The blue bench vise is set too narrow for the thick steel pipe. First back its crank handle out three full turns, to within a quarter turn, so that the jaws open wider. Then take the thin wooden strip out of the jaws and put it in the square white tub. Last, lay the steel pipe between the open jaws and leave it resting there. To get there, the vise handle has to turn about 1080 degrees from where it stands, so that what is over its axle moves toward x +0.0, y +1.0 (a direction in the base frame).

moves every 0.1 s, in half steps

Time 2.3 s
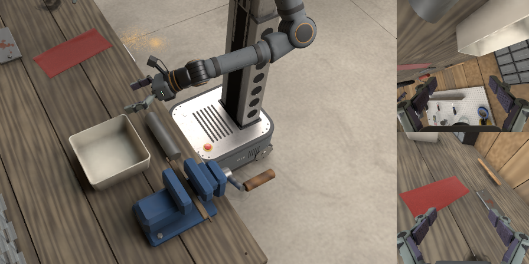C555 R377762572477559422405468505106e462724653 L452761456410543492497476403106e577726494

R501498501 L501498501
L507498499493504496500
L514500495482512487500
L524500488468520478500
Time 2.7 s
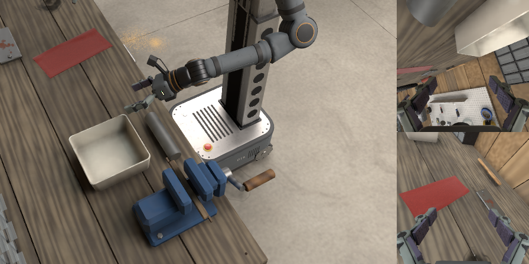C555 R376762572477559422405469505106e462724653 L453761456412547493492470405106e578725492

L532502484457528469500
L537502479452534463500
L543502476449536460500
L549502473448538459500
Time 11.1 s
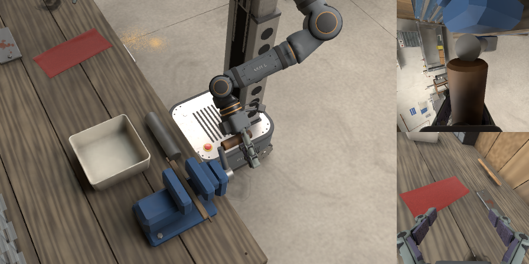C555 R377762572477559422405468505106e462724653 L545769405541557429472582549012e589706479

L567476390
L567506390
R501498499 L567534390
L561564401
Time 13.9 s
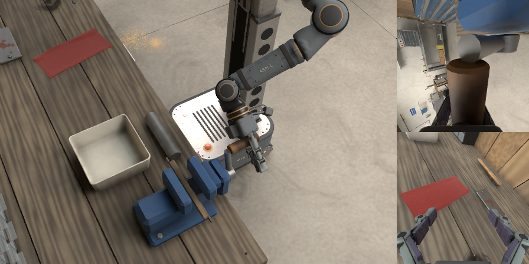C555 R376762572477559422405469505106e462724653 L549767401541557429472582550012e590696473

L567514387
L564546393
L560574403
L548596425
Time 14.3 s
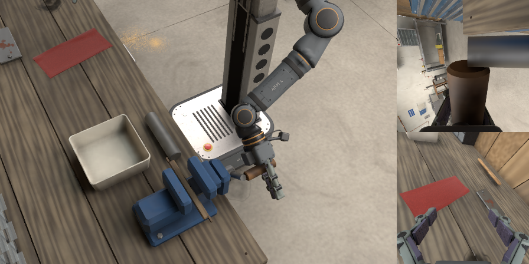C555 R377762572477559422405468505106e462724653 L559775383541558430470581550013e587700472

L533610450
L516616479
L503616503
L491600522
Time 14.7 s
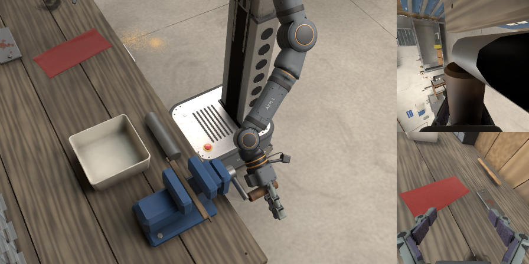C555 R376762572477559422405469505106e462724653 L562795379542558430471582550012e573717479

L485574531
L488540525
L492516515
hold
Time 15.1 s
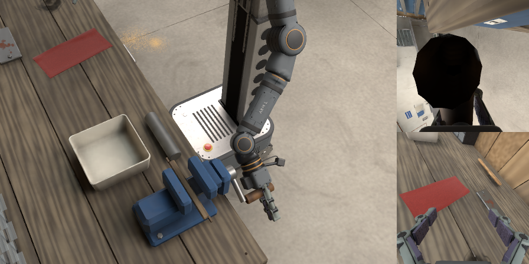C555 R377762572477559423405468505106e462724653 L560803382541558430471581550013e567723482

hold
hold
L495512513
L486528526
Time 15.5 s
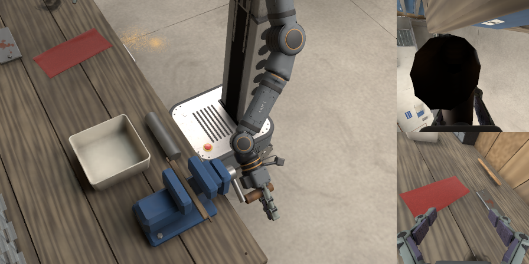C555 R377762572477559423405468505106e462724653 L560804383541558430471581550013e567723482

L473544553
L458544578
L445532599
L440512611
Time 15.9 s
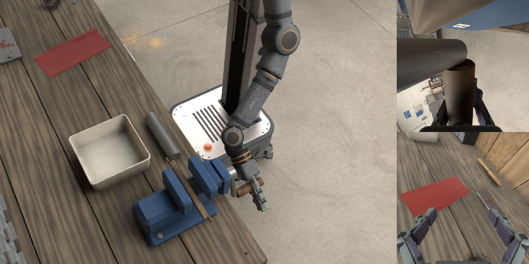C555 R377762572477559423405468505106e462724653 L552811396541558430471581550013e565728488

L438488613
L441466610
L447446599
L453428585
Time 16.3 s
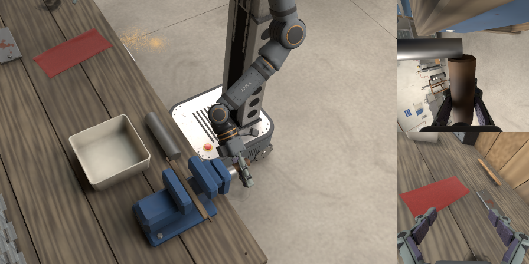C555 R377762572477559423405468505106e462724653 L543806414541558430471581550013e571731499

L465412563
L478398540
L492390515
L507388493
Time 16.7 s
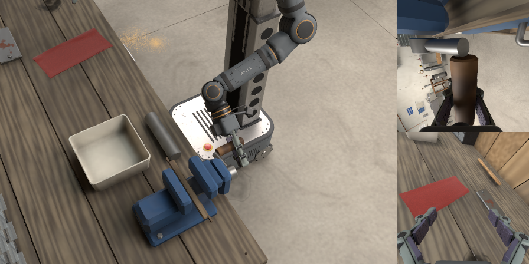C555 R376762572477559422405469505106e462724653 L538790422541557429471582550013e579728501

L522390465
R504496499 L534398443
L545412425
L554426411
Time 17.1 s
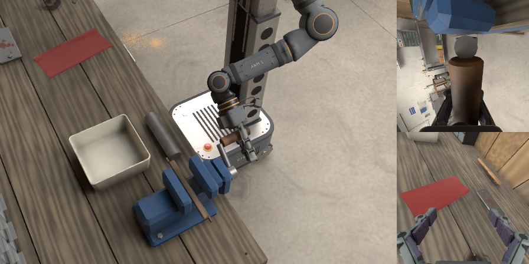C555 R377762572477558422405469505106e462724653 L543773414541557429471582549011e589713486

L558444404
L560460400
L561484399
R501500501 L563508394
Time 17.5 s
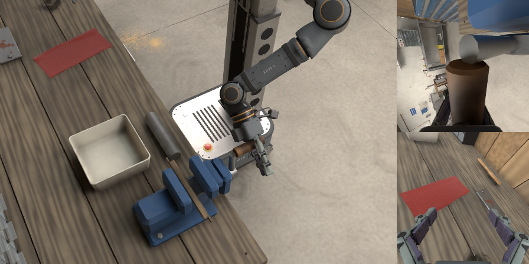C555 R376762573477558422405469505106e462724653 L552767398541557429471582550013e590690469

R503498497 L563534397
L557556406499500501540
L545566431497500500540
L528560457497500500540
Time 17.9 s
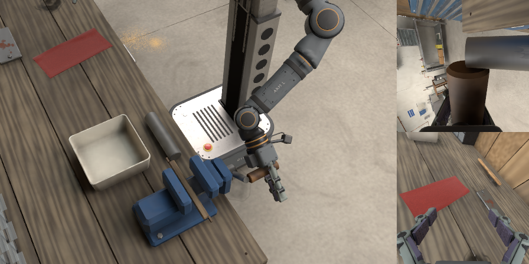C555 R377762572477559423405468505106e462724653 L561776383541558430471581550015e587700473

L513538482499500499540
L506516497499500499540
hold
hold
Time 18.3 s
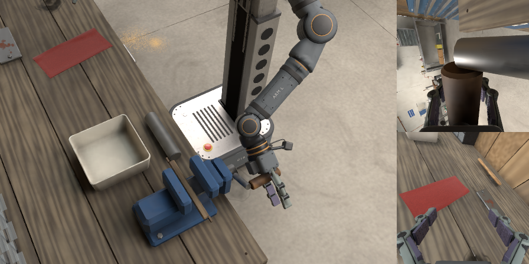C555 R377762572477559422405469505106e462724653 L562780382541558430471582550055e584706475

L503498500
hold
hold
L491482520497494506500
L479466539497488511500
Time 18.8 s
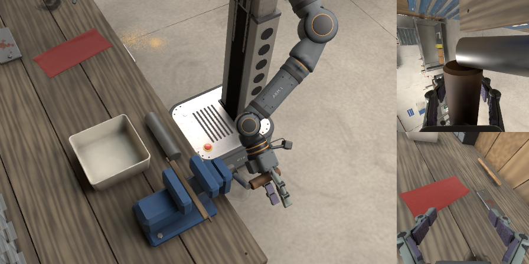C555 R377762572477559423405468505106e462724653 L561779383542558430469582549059e585706475

L464444564495482518500
L455432581495476524500
L446426592495472527500
L438428591495468527500
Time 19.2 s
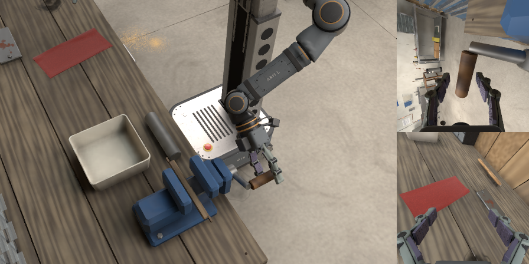C555 R377762572477559422405468505106e462724653 L553768396542561433452578540059e589691469

L431436581496468528500
L424444566495466530500
L421452550493466531500
L417460540493466531500
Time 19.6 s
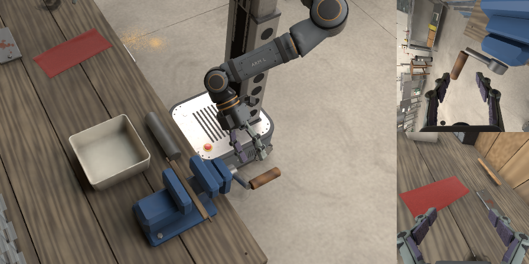C555 R376762572477559422405469505106e462724653 L540759407544567439432568526059e586687466

L414464534493466531500
L411466534493466531500
L410468533493466531500
L411470528493468531497
